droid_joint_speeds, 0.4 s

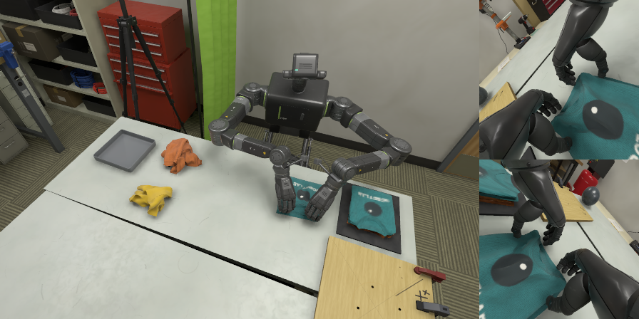R joints 105 16 -82 90 65 -72 47, 594 51 43, -7 0 -100, 87 49 -6, 56, tips 15 12 124, 20 82 125, 4 83 126, -12 83 122, -27 85 109. L joints 104 49 -81 102 77 -65 24, 597 167 41, -7 0 -100, -86 51 6, 56, tips 15 -11 124, 21 -83 125, 4 -82 125, -13 -83 121, -28 -85 109. Torso joints 101. Base. Camera 1304 6 1026, -66 -16 -73, -25 97 2

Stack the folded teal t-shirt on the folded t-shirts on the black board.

[0.01, 0.01, -0.01, 0.05, -0.03, -0.03, 0.04, 0.42, 0.000, 0.000, 0.000, 0.000, 0.000, 0.000, 0.000, 0.000, 0.000, 0.000, 0.000, 0.000, 0.000, 0.000, 0.000, 0.00, 0.03, 0.01, 0.07, -0.02, -0.01, 0.03, 0.41, 0.000, 0.000, 0.000, 0.000, 0.000, 0.000, 0.000, 0.000, 0.000, 0.000, 0.000, 0.000, 0.000, 0.000, 0.000, 0.000, 0.000, 0.000, 0.000]
